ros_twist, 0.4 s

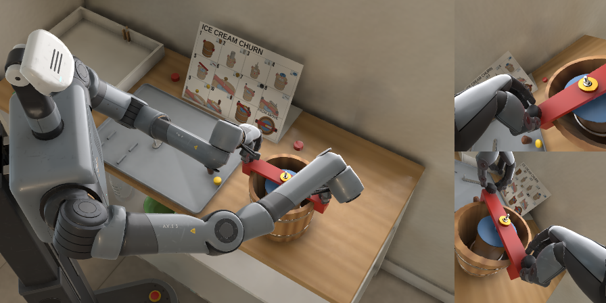R 700 -45 237, -1 1 -100, 23 97 1, 30, tips 17 23 124, 26 70 124, 6 70 124, -13 40 66. L 533 135 246, 1 1 -100, -67 -74 -1, 27, tips 17 -22 124, 25 -66 124, 6 -66 125, -13 -40 67. Base. Camera 261 -834 1572, 12 59 -79, 97 -23 -2

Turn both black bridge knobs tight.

right_twist: {linear: {x: 0.005, y: -0.004, z: -0.001}, angular: {x: -0.02, y: 0.00, z: -0.92}}
right_gripper: {position: 0.010}
right_thumb: {thumb_x: 0.003, thumb_y: 0.010, thumb_z: -0.001}
right_index: {index_x: 0.000, index_y: -0.007, index_z: -0.001}
right_middle: {middle_x: 0.000, middle_y: -0.009, middle_z: -0.002}
right_ring: {ring_x: 0.000, ring_y: 0.000, ring_z: -0.007}
left_twist: {linear: {x: 0.001, y: -0.001, z: -0.002}, angular: {x: 0.00, y: 0.00, z: -0.89}}
left_gripper: {position: 0.011}
left_thumb: {thumb_x: 0.001, thumb_y: -0.017, thumb_z: -0.002}
left_index: {index_x: 0.000, index_y: -0.003, index_z: 0.000}
left_middle: {middle_x: 0.000, middle_y: 0.000, middle_z: 0.000}
left_ring: {ring_x: 0.000, ring_y: 0.000, ring_z: -0.007}
cmd_vel: {linear: {x: 0.000, y: 0.000}, angular: {z: -0.002}}
